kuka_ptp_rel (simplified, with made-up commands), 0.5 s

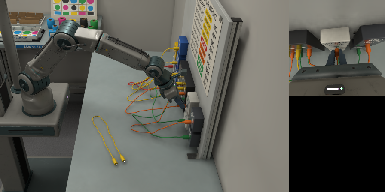R joints 36 35 26 81 -6 34 -15, 729 -186 145, 57 1 -82, 2 -100 -1, 13. Torso joints 444. Base. Camera 495 -1257 968, 5 81 -59, 100 -3 4

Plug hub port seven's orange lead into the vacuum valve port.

PTP_REL {A1 -0.76, A2 0.99, A3 -0.31, A4 -1.54, A5 -0.28, A6 0.17, A7 0.25}
GRIP(0.0)
